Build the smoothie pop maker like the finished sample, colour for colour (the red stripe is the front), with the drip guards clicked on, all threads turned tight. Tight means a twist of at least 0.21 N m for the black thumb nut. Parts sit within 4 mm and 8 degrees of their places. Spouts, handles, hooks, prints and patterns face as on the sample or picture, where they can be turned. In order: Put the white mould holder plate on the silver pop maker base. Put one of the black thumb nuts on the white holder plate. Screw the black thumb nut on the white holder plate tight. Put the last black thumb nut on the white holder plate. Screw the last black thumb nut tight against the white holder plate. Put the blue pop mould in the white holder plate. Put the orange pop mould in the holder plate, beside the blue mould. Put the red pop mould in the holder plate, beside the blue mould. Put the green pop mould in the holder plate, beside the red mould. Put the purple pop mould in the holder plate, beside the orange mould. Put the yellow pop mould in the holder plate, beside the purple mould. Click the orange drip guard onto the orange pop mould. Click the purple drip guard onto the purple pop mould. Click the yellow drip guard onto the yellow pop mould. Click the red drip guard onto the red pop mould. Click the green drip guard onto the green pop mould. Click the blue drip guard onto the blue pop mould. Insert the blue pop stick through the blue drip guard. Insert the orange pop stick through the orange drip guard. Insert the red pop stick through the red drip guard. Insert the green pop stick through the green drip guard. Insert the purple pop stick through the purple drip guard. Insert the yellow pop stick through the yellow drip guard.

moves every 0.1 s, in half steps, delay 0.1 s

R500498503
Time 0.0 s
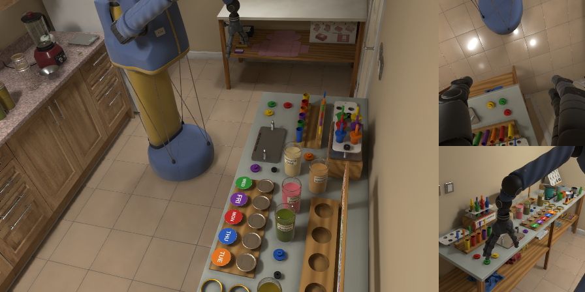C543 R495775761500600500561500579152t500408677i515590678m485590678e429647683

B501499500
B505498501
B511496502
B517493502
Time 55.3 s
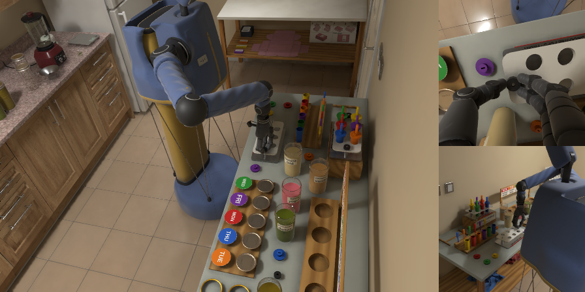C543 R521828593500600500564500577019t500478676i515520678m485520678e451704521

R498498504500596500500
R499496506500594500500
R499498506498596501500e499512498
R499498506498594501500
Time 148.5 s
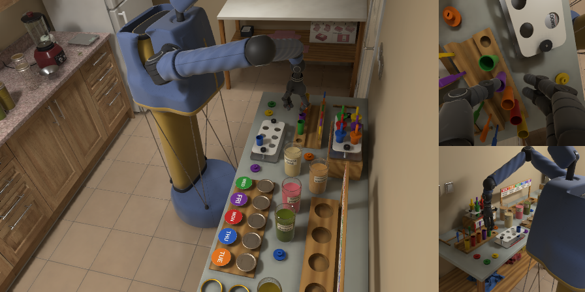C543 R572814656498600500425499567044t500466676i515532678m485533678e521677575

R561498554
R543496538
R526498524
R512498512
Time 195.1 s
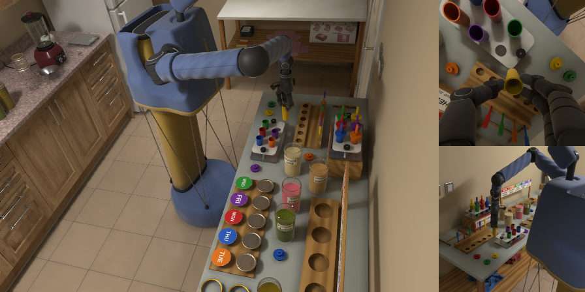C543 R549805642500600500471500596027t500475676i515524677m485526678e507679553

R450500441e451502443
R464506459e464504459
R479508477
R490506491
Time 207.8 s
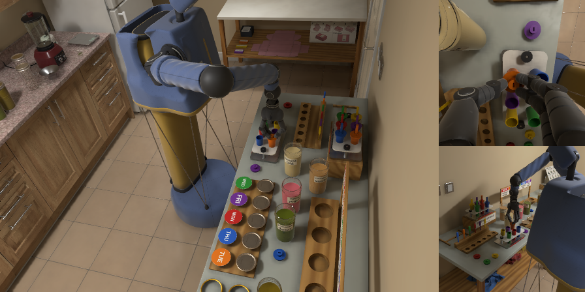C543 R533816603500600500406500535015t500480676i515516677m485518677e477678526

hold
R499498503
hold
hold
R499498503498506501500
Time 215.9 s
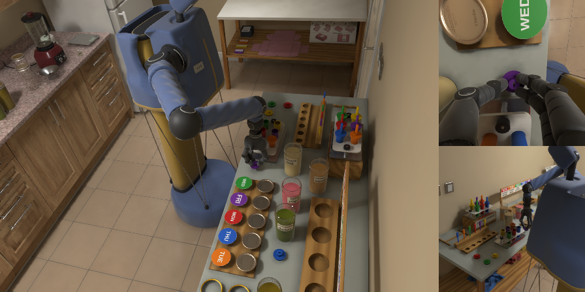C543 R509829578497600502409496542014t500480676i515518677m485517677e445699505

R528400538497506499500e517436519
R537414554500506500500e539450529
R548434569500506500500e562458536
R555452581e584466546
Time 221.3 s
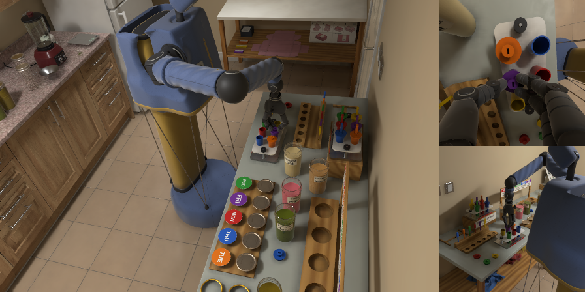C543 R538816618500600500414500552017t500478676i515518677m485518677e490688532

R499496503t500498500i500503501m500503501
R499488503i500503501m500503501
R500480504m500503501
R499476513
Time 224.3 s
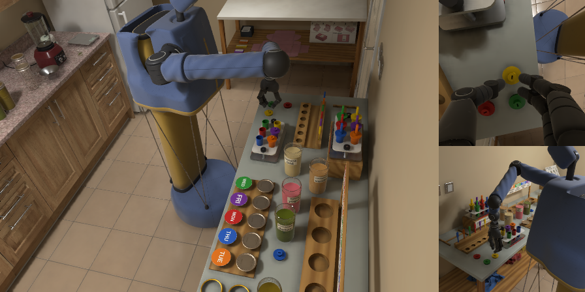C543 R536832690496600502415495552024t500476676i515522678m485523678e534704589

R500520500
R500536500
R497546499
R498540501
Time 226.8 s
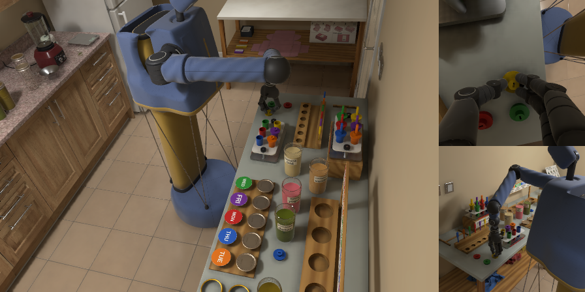C543 R536842689496600502415495552014t500480677i515515678m485517678e536712589

R502460486500496500500e488464479
R506450464499492498500
R509444441499490498500
R511440425499488498500
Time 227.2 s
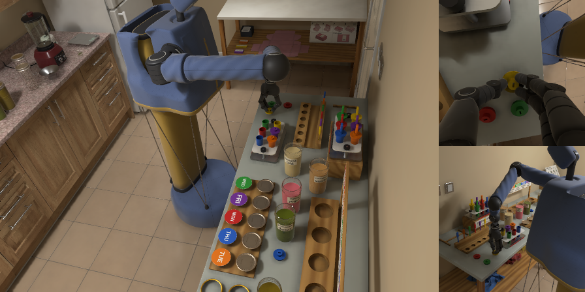C543 R537832682497600502412497547014t500480677i515515678m485517678e531702582

R514438413499486498500
R514440408497484499500
R516440408497486499500e440442424
R515442410497486499500e437444427
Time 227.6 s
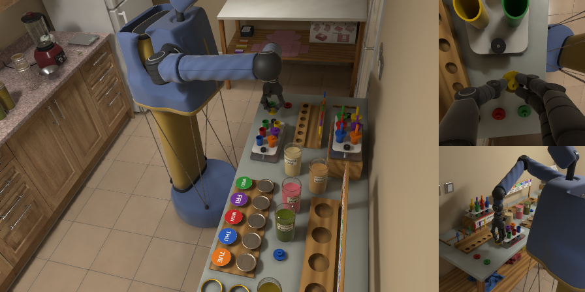C543 R540821665498600501408498539014t500480677i515515678m485517678e520690565

R515442410497486499500e435452428
R514448417497486499500e439460435
R512454429499488498500e443466446
R510466448500492500500e457476462
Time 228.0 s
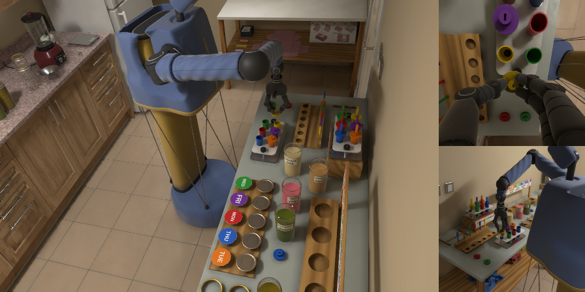C543 R543809644500600500404500528014t500480677i515515678m485517678e507681552

R508476468498496501500
R504488485498498501500
hold
hold
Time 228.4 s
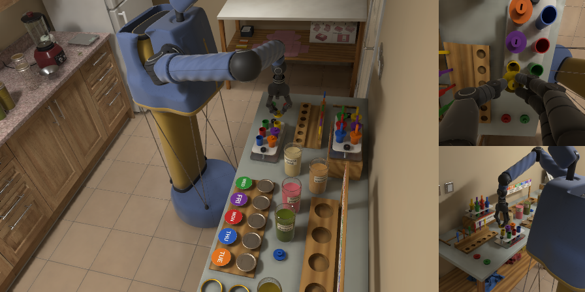C543 R545805639499600500404499526014t500480677i515515678m485517678e503678549

hold
hold
hold
R499498503
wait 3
R497504499
R495512493
R494524485500498500500
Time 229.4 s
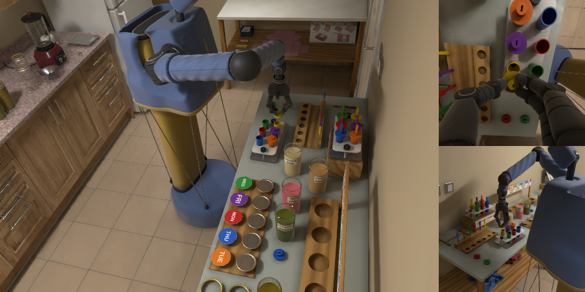C543 R544807638499600500404499526014t500480677i515515678m485517678e503679548

R492534482
R492536486
R495530493499500498500
R497522499
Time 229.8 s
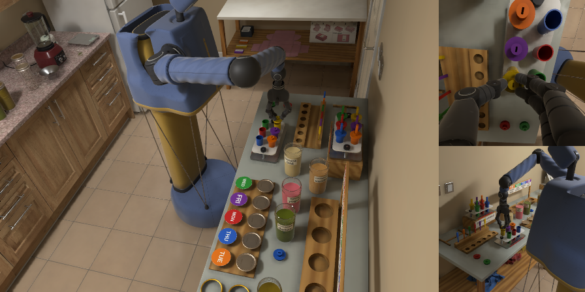C543 R543813635499600500403499526014t500480677i515515678m485517678e502684545

R498516501
hold
R499500503
hold
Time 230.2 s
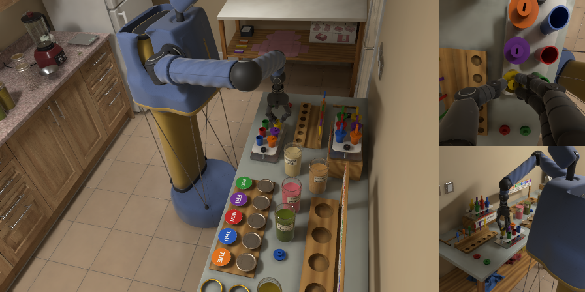C543 R543817635500600500403500526014t500480677i515515678m485517678e503686545

hold
R499498503500506500500
R498498501500512500500
R500502500500510500500
R499508503
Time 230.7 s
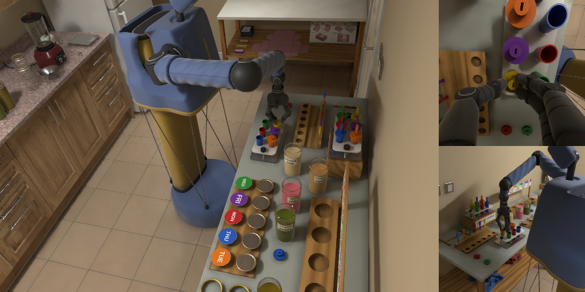C543 R543817634500600500405500530014t500480677i515515678m485517678e503687544

R499514503
R501520502e505512502
R501526502
R498532501
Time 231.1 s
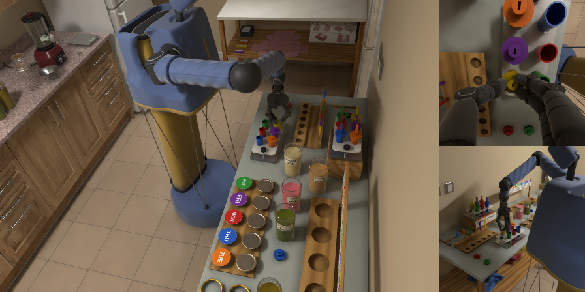C543 R543817634500600500405500531013t500479677i515513676m485515676e503687545

hold
hold
R498520501
R498510501
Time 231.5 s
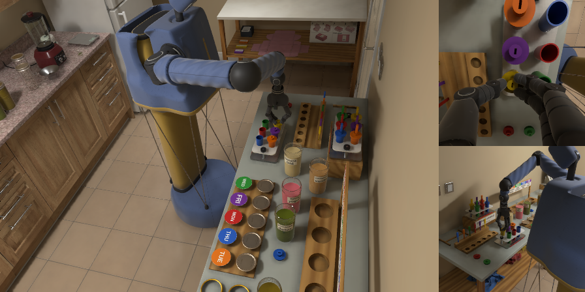C543 R543818634501600500405501531013t500478677i515513676m485515676e503687544

R499502503
R497496503
R497494503
hold
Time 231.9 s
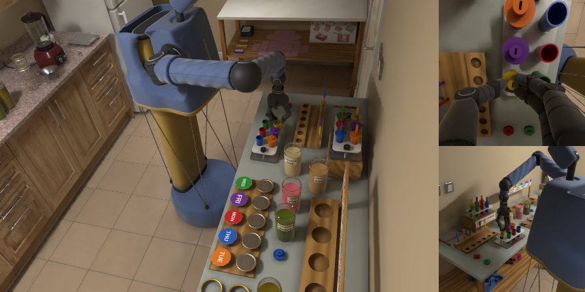C543 R543817634500600500405500531013t500479677i515514677m485516677e503687544

hold
R499498503
hold
R499498503t500506498i500496499m500496499
R499494503498502501500t500499500i500499500m500499500
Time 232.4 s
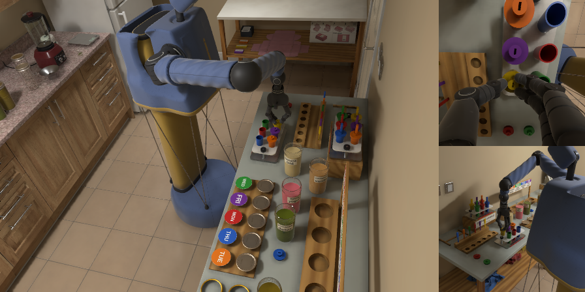C543 R543817634500600500405500531013t500479677i515514677m485516677e503687544

Rt500498500i500502500m500502500
R499496503500500500500t500497500i500503500m500503500
Rt500496500i500505500m500505500
Ri500506500m500504500
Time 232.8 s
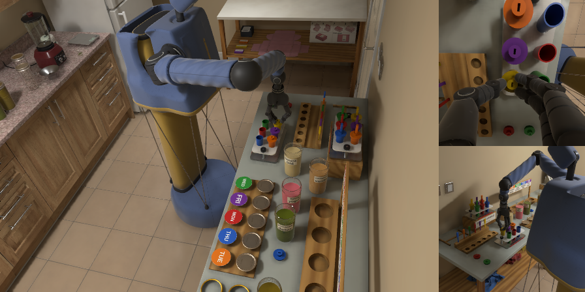C543 R543816634500600500405500532017t500477677i515516677m485518677e503686545

Ri500505500m500504500
R500494504t500500499i500504501
R500484504i500503501m500502501
R501478508
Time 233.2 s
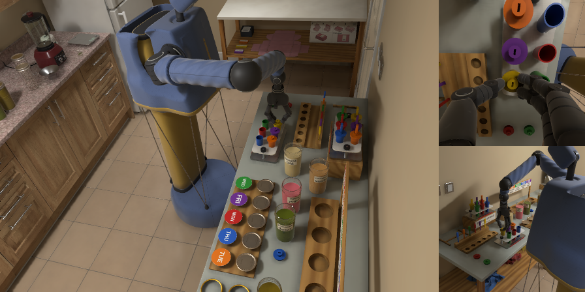C543 R543816634500600500405500532024t500475677i515521678m485522677e502686545

R505476515
R511484535
R518494555e536498543
R523506577501500502500e553510560
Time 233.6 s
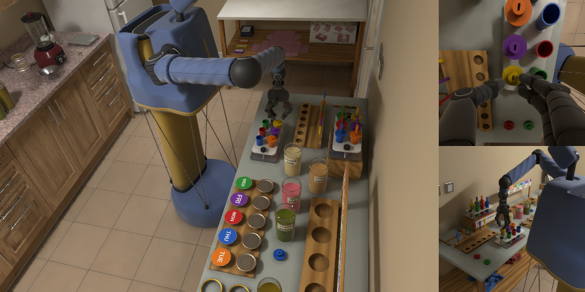C543 R545812641500600500405500532025t500475676i515523678m485523678e506684550

R528514593501500502500e561520569
R531522600501500502500e564526577
R533522599e562528580
R533522599500500500500e559528583
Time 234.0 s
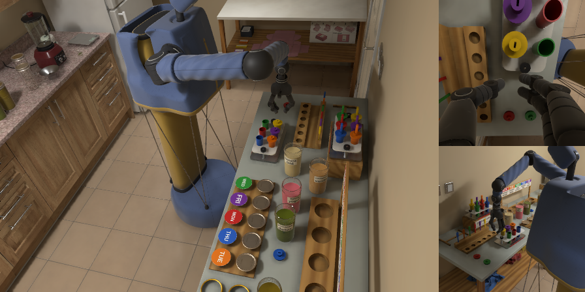C543 R551816658498600500405498532025t500475676i515523678m485523678e520688567

R531524600e554530583
R531524600501500502500e550530583
R531524600e546528589
R531526600
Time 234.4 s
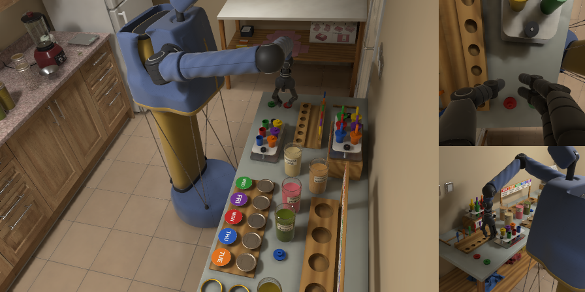C543 R558822682496600500405496532025t500475676i515523678m485523678e531693587

R530528598502500499500
R528528588
R523528573
R515524553
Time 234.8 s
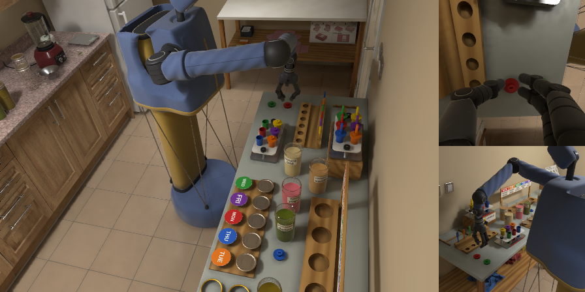C543 R564827698495600501405495532025t500475676i515523678m485523678e538700604

R507520530502500499500
R501512513
R502504504
hold
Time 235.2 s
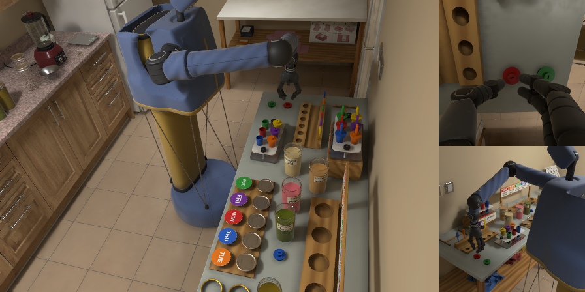C543 R566831704495600501405495532025t500475676i515523678m485523678e540703608

hold
hold
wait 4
R497498499
hold
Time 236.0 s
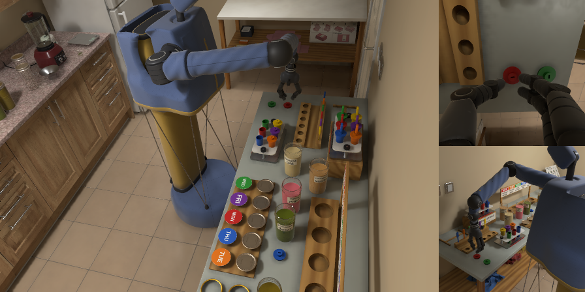C543 R566831704496600502405495531025t500475676i515523678m485523678e540703608

R497498499
hold
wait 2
R498508501
R498520501
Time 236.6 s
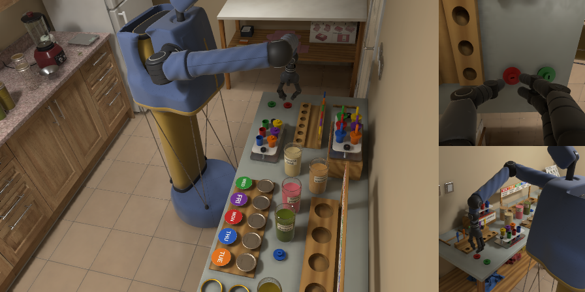C543 R566831704496600502405495532025t500475676i515523678m485523678e540703607

R498538501e505520511
R497548503e506528515
R497542503500500500500e505530507
R496528502
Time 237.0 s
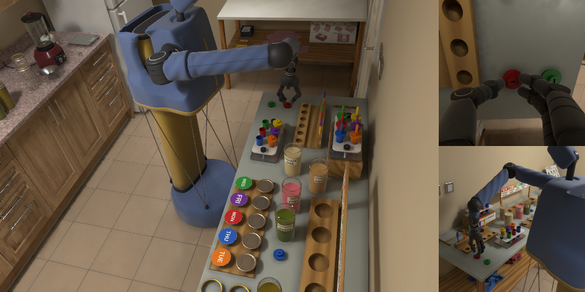C543 R565840704495600501405495532025t500475676i515523678m485523678e541709609

R498512501
Rt500501500
hold
hold
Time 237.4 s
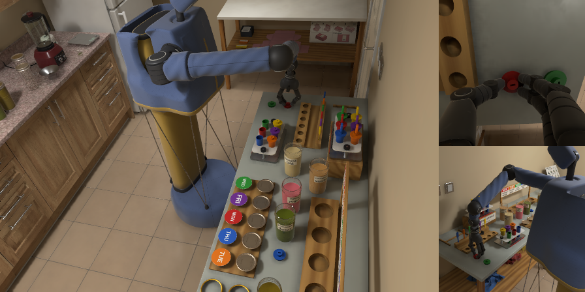C543 R565842704495600502405495532025t500475676i515522678m485523678e541709609

Ri500501500
Rm500501500
Ri500502500
hold
Rt500504501i500497501m500497501
hold
Rt500505500i500496500m500496500
Rt500507499i500494500m500494500
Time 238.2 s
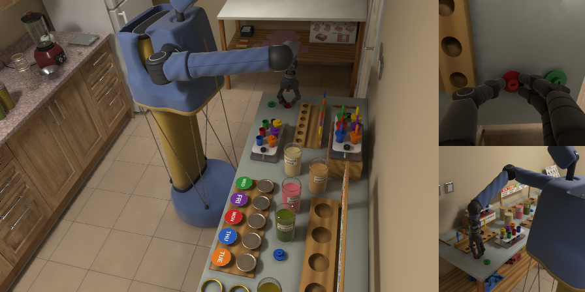C543 R566842704496600501405495532020t500478677i515521678m485521678e541709609

Rt500507500i500494500m500494500
Rt500501500i500495500m500495500
Rt500503499i500499500m500499500
Rt500507497i500496498m500496498
Rt500512495i500494497m500493497
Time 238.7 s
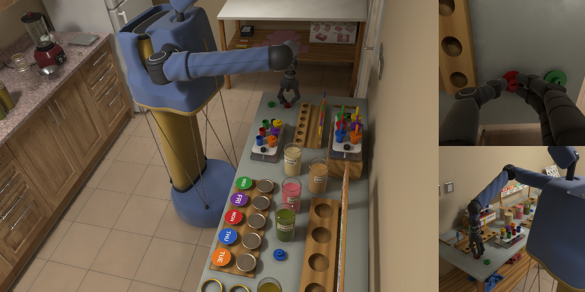C543 R566842704496600501405496532015t500480677i515517678m485518678e541709609

Rt500513495i500492497m500492497
hold
R496496500
R496486500
R492472492500494500500
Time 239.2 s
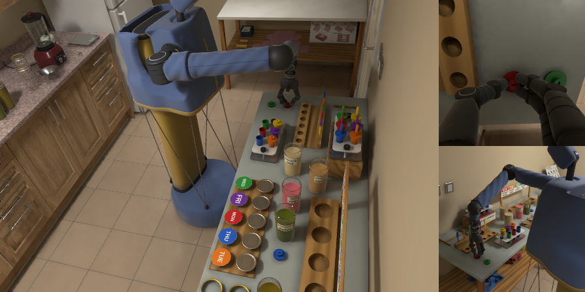C543 R565840704496600501405496531014t500481677i515516677m485518677e541709609

R487460481500486500500
R476458465500478500500
R464460448500472500500
R458460435500468500500
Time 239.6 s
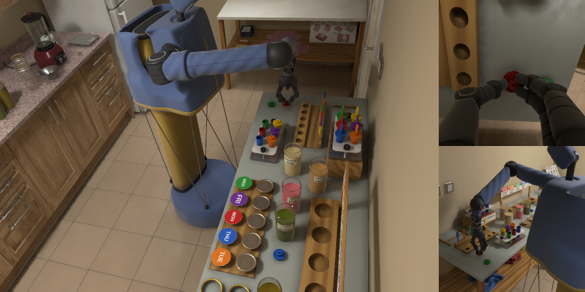C543 R561833697496600501402496517014t500481677i515516677m485518677e538701602

R455462432500466500500
R454464431498464501500e470448441
R453466429498464501500
R453464429500464500500
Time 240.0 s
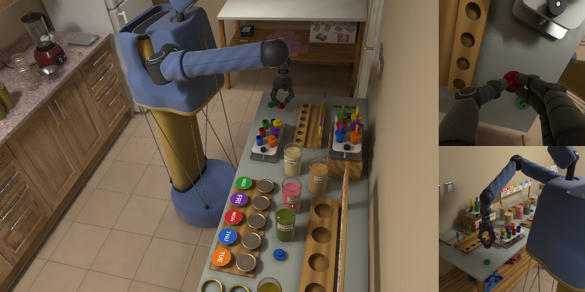C543 R551826682497600500400497491014t500481677i515516677m485518677e531690589

R453466429500464500500
R453466429500464500500
R453466429500464500500e452458436
R454466431498464501500
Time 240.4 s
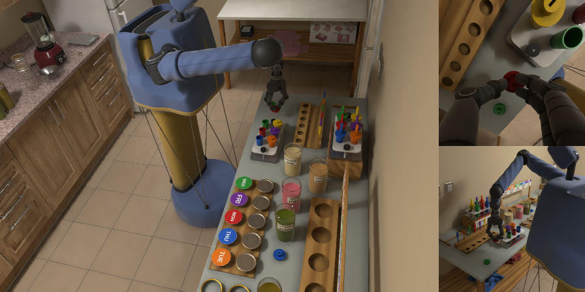C543 R542819666499600500406498465014t500481677i515516677m485518677e522681574

R454466431498464501500
R454466431501464502500
R454466431501464502500
R454468431500464500500e434466435
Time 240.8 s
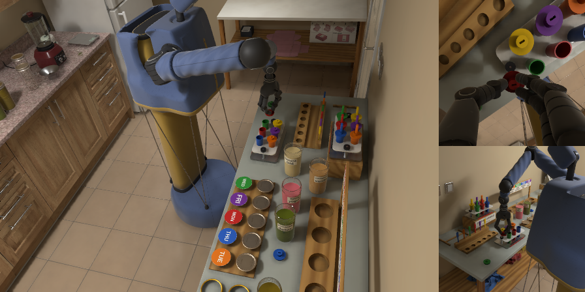C543 R532812651499600500419499441014t500481677i515516677m485518677e509674559

R454468431500464500500e430464435
R455468432500466500500
R456472434500466500500
R460482443499470503500
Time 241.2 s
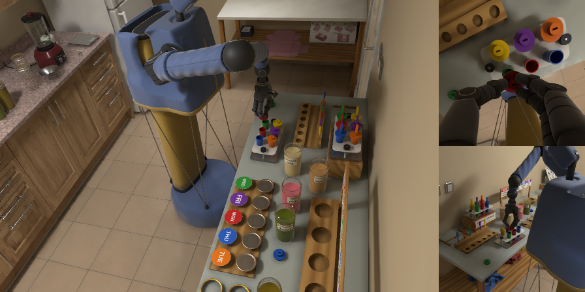C543 R522806635500600500437500422014t500481677i515516677m485518677e494667545

R468488453499476503500
R480496469500486500500e461496471
R489504485500492500500e479502483
R496504495e491504491
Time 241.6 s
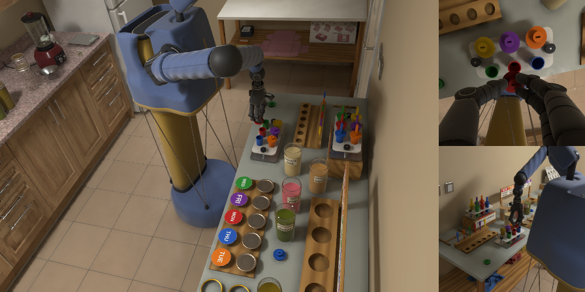C543 R517805627500600500447500415014t500481677i515516677m485518677e486666539

R498500501e498506495
Re498506495
hold
hold
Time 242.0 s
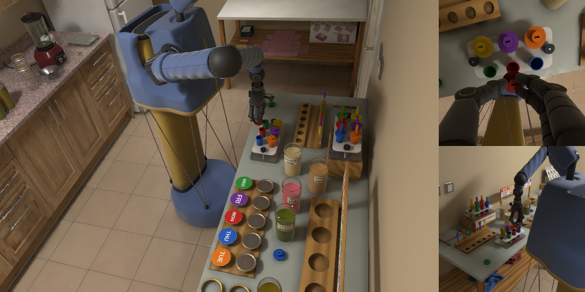C543 R517805627500600500447500415014t500481677i515516677m485518677e486666539

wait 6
R500498504
hold
hold
hold
R504504500
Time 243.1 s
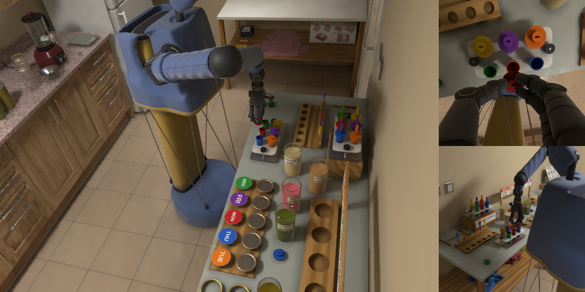C543 R517805627500600500447500415014t500481677i515516677m485518677e486666539

R510512498
R517524495
R519534494
R517536495
